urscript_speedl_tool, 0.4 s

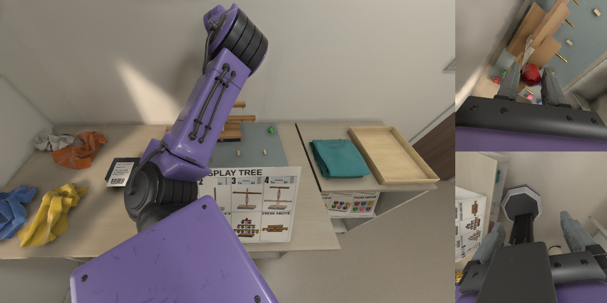R 378 319 -44, 0 100 0, 54 0 -84, 94. L -32 400 677, 0 100 0, 47 0 -88, 37. Base. Head 57 52. Camera 710, 0 78 62, 100 0 0

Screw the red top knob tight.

speedl(in_tool([0.000, 0.000, 0.000, 0.00, 0.00, 0.00]), a=5) # right
rq_move(0) # right
speedl(in_tool([0.000, 0.000, 0.000, 0.00, 0.00, 0.08]), a=5) # left
rq_move(199) # left
set_base([0.000, 0.000, 0.000])
set_head([0.00, 0.00])
